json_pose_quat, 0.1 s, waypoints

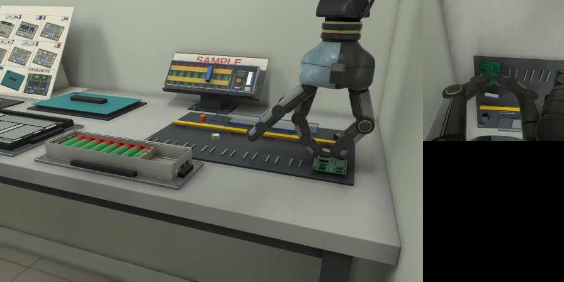R 882 -57 50, 0 -1 -100, -73 69 -1, 11, tips 0 -18 176, 30 124 157, 0 16 178, -30 124 157. Base. Camera 467 -522 269, 37 86 -34, 92 -39 2
{"arm": {"position": [0.882, -0.057, 0.050], "rotation": [0.002, 0.395, -0.919, 0.006], "gripper": 0.011, "thumb": [0.000, -0.018, 0.176], "index": [0.030, 0.124, 0.157], "middle": [0.000, 0.016, 0.178], "ring": [-0.030, 0.124, 0.157]}, "base": [0.000, 0.000, 0.000]}

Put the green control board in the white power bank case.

{"arm": {"position": [0.884, -0.058, 0.038], "rotation": [0.001, 0.391, -0.920, 0.006], "gripper": 0.010, "thumb": [0.000, -0.018, 0.175], "ring": [-0.030, 0.125, 0.157]}, "base": [0.001, 0.000, 0.000]}
